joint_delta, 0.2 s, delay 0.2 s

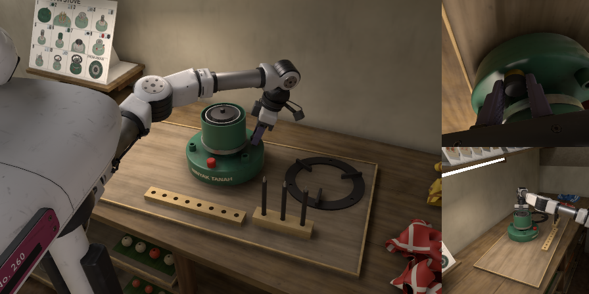R joints 6 102 105 56 81 104 26, 792 -287 93, -3 35 -94, -100 -9 0, 28. Torso joints 560. Base. Camera -163 -446 779, 77 22 -60, 23 -97 -5

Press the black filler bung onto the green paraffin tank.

R501500500497500502502514 B500500500
